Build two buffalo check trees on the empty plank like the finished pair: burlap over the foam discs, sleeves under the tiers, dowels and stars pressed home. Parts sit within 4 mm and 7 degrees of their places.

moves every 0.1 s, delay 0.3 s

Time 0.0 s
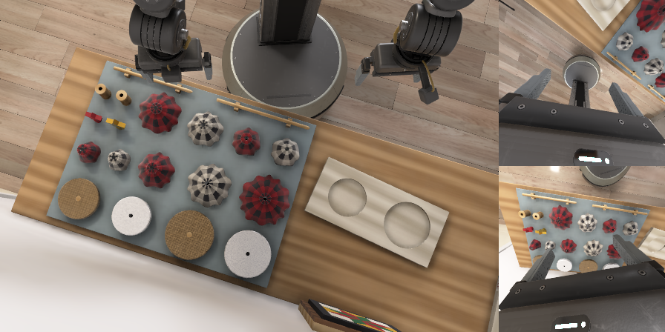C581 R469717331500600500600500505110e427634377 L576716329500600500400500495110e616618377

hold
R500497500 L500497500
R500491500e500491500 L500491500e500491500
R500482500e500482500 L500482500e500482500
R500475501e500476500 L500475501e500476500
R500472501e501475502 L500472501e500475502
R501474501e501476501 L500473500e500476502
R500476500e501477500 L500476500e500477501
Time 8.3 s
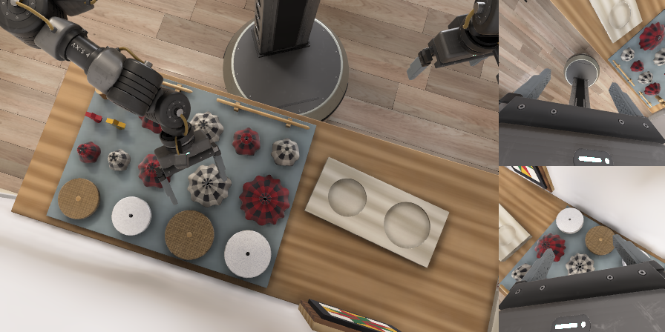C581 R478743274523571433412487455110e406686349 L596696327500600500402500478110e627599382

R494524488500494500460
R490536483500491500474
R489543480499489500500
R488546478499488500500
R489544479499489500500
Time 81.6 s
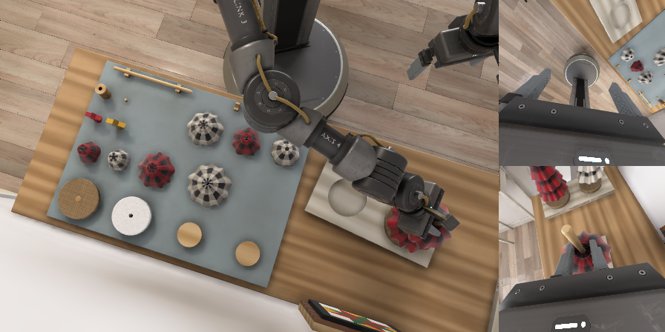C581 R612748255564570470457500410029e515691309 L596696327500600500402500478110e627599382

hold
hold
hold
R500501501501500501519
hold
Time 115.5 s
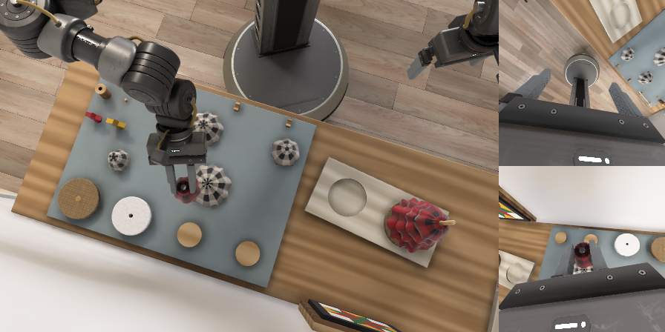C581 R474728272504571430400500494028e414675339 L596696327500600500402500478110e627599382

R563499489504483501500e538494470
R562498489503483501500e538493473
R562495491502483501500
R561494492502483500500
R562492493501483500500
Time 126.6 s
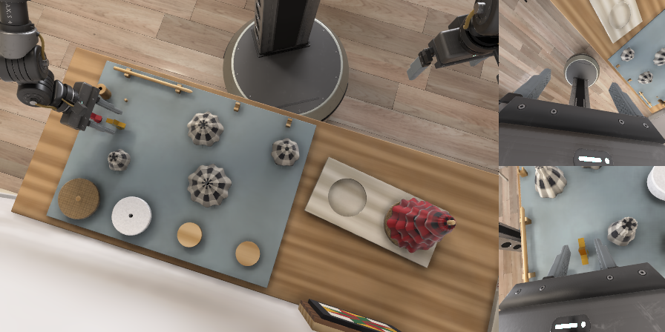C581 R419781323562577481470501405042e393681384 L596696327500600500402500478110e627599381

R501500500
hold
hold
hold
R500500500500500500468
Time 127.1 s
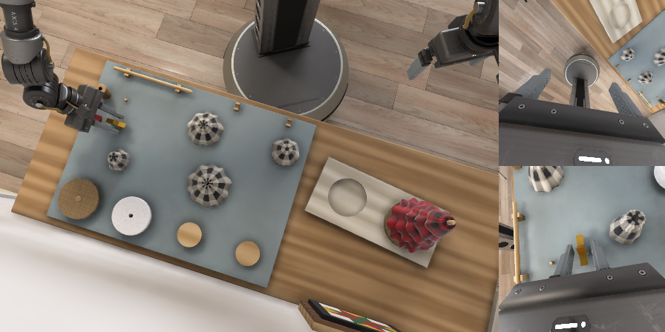C581 R419786323561577481469501405032e394683381 L596696327500600500402500478110e627599381

hold
hold
hold
hold
hold
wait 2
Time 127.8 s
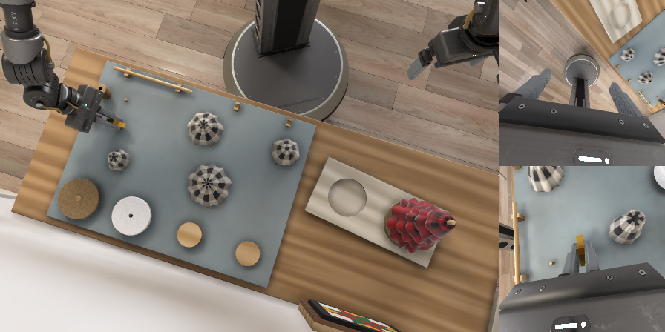C581 R419786323561577481469501405011e394683380 L596696327500600500402500478110e627599381

R500486500
R501471500e498493519
R508461497
R519462494500500500500
R535468489
R547476484500501500500
R554481481
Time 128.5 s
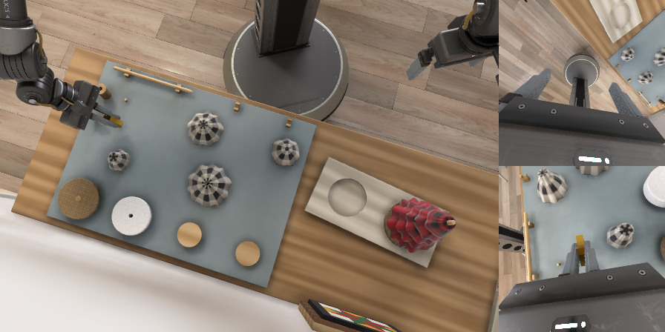C581 R421774322561577480469500405011e393680386 L596696327500600500402500478110e627599382

R554482480
R555481480500501499500
R554481481
R554481481500501500500
R554481479500501500500
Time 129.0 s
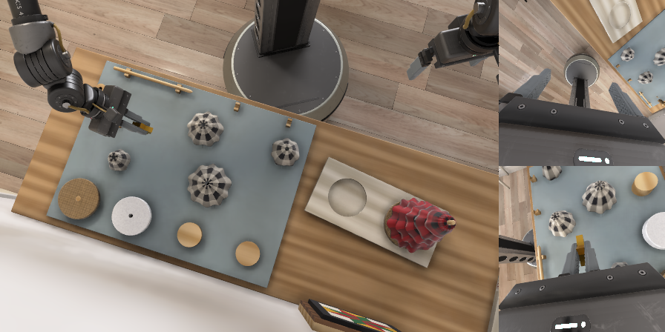C581 R445763314561577480468500405011e393679386 L596696327500600500402500478110e627599382

R553482479500501500500
R553482478500501500500
R553482477500501500500e515504455
R553482477500501500500e520501453
R553482476
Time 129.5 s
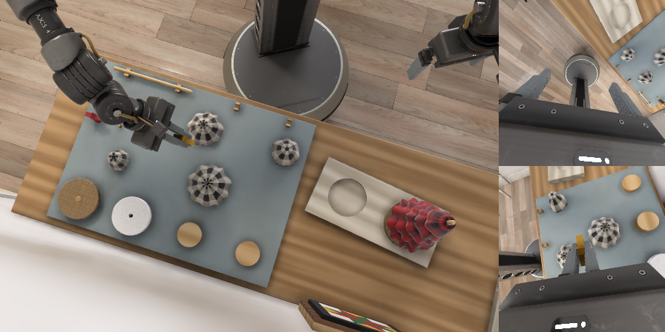C581 R472754304560577479466501406011e396683372 L596696327500600500402500478110e627599382

R552483476500502501500
R552483475
R552483474500502501500
R552483475
R552482475
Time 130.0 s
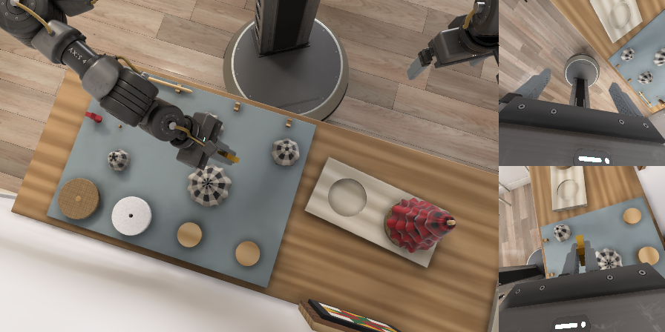C581 R498745292559578478464500407011e407684348 L596696327500600500402500478110e627599382

R553482476500501500500e544489460 Le499500500
R553482477500502501500
R553482479
R554481481499502500500
R554480482
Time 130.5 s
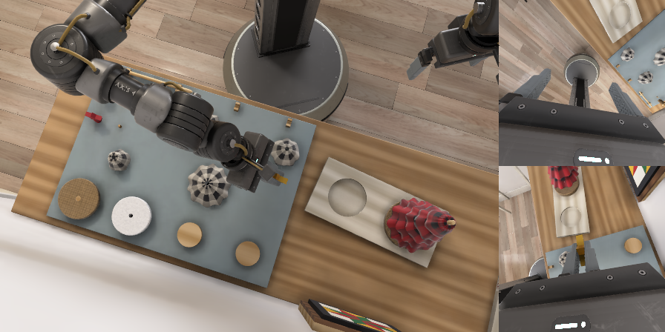C581 R524736279558578477462501407011e427681325 L596696327500600500402500478110e627599382

R554480483
R554480485500501500500
R555480487500502499500
R555479489499502499500
R556478490
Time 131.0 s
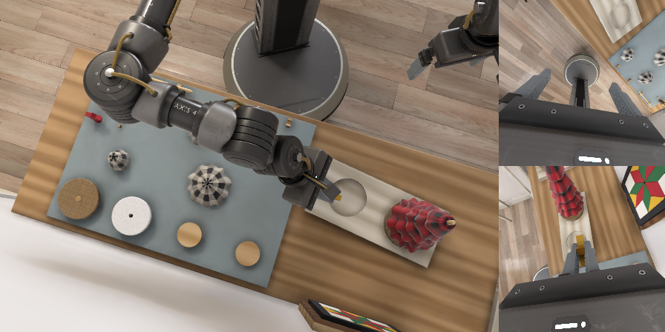C581 R551727269557578476461500408011e452675311 L596696327500600500402500478110e627599382

R556478491499501499500
R556479491
R557483490499501498500
R557487487
R555495485499501499500
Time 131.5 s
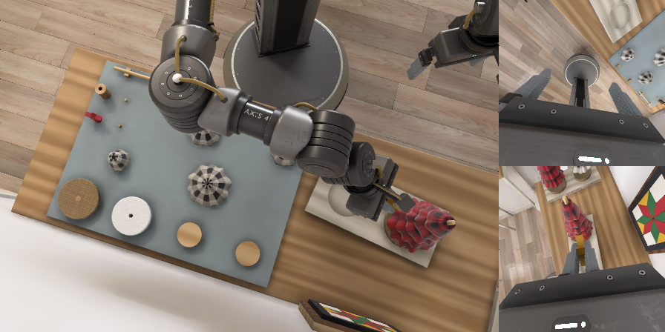C581 R579716264557578474458500409011e480668305 L596696327500600500402500478110e627599382

R552501484499501500500
R541507486
R527510490
R511509495
R502504498
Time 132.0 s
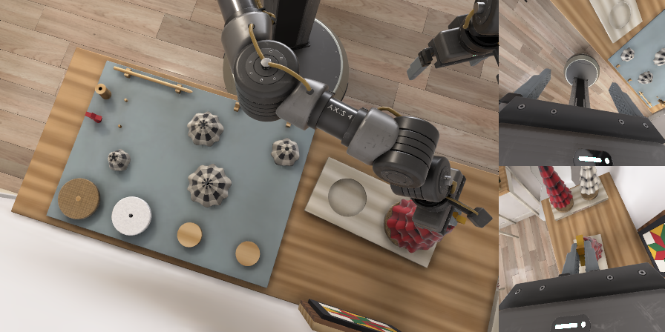C581 R607713257558577473458500409011e512664309 L596696327500600500402500478110e627599382

hold
hold
hold
R501500500
R501500500
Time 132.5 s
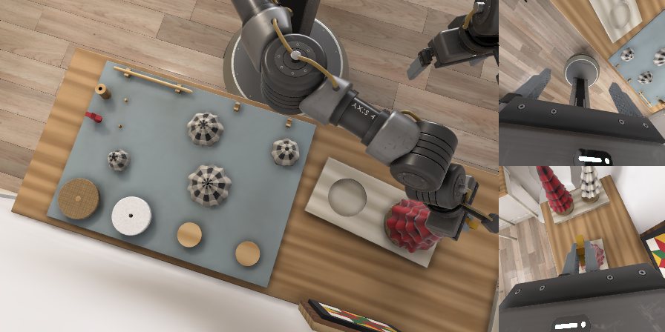C581 R611715255558577472457500410011e522665312 L596696327500600500402500478110e627599382

R501501500
R500503500
R500504500
R500505500
R500505500
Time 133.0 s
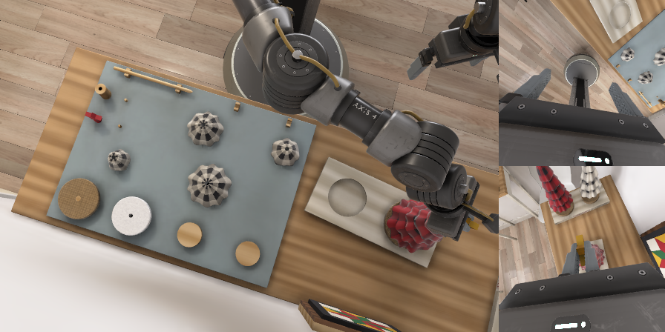C581 R612716255558577472457500410011e523665312 L596696327500600500402500478110e627599382

R500505500
R500504500
hold
hold
hold
